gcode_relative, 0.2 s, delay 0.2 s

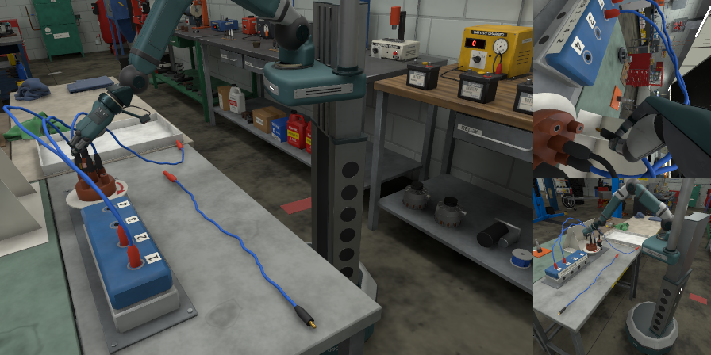R 712 249 1035, 66 -29 -70, 40 91 0, 0, tips 18 36 123, 16 56 125, 7 45 63. Base. Camera 415 1296 1414, -17 -88 -45, -98 21 -5

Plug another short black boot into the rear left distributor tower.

G91 G1 X1.5 Y0.8 Z-6.0 A-3.7 B-1.0 C2.7 S0.0
